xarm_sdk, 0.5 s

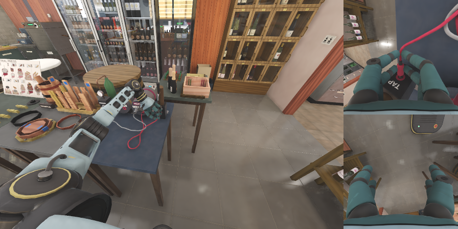R 383 -382 333, 0 0 -100, 0 100 0, 112, tips 19 -66 131, 19 66 131, -19 66 131, -19 -66 131. L 567 360 66, 13 -56 -82, -23 78 -58, 1, tips 18 8 132, 19 -9 132, -19 -13 131, -19 12 131. Base. Head 27 40. Camera 127 38 530, 68 35 -64, 45 -89 0
right.set_servo_cartesian([383.3, -381.9, 332.8, 180.0, 0.0, 180.0])
right.set_gripper_position(850)
right.move_thumb(18.6, -65.9, 131.2)
right.move_index(18.6, 65.7, 131.2)
right.move_middle(-18.6, 65.7, 131.2)
right.move_ring(-18.6, -65.7, 131.2)
left.set_servo_cartesian([566.9, 360.1, 66.5, -144.8, -1.5, -164.6])
left.set_gripper_position(7)
left.move_thumb(18.4, 7.9, 132.0)
left.move_index(18.6, -9.2, 132.0)
left.move_middle(-18.6, -13.0, 130.7)
left.move_ring(-18.6, 12.2, 130.6)
base.move(0.0, 0.0, 0.0)
head.move(27.0, 40.0)

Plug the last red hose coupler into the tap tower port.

right.set_servo_cartesian([384.2, -382.2, 332.3, 180.0, -0.1, 180.0])
left.set_servo_cartesian([583.7, 365.4, 67.2, -144.9, -1.1, -164.3])
left.set_gripper_position(0)
left.move_thumb(18.4, -19.1, 114.8)
left.move_index(18.6, 29.2, 104.4)
left.move_middle(-18.6, 22.1, 107.8)
left.move_ring(-18.6, -22.7, 107.2)
base.move(-0.2, -0.1, 0.0)
